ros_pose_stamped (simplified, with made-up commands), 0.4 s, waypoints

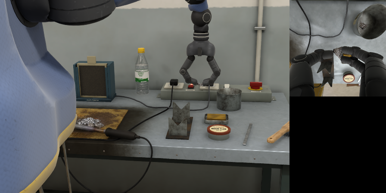R 889 -435 121, -1 0 -100, -6 -100 0, 20, tips 0 -23 159, 15 19 160, -15 19 160. Camera -696 -507 555, 94 18 -29, 18 -98 -3
pose: {position: {x: 0.8888, y: -0.4348, z: 0.1213}, orientation: {x: -1.000, y: 0.028, z: 0.007, w: 0.001}}
gripper: {position: 0.0197}
thumb: {thumb_x: 0.0000, thumb_y: -0.0232, thumb_z: 0.1588}
index: {index_x: 0.0152, index_y: 0.0189, index_z: 0.1603}
middle: {middle_x: -0.0152, middle_y: 0.0190, middle_z: 0.1599}

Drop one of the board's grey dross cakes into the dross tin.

pose: {position: {x: 0.9422, y: -0.5134, z: 0.1046}, orientation: {x: -0.999, y: -0.040, z: 0.005, w: -0.001}}
gripper: {position: 0.0159}
thumb: {thumb_x: 0.0000, thumb_y: -0.0212, thumb_z: 0.1577}
index: {index_x: 0.0152, index_y: 0.0172, index_z: 0.1598}
middle: {middle_x: -0.0152, middle_y: 0.0171, middle_z: 0.1590}
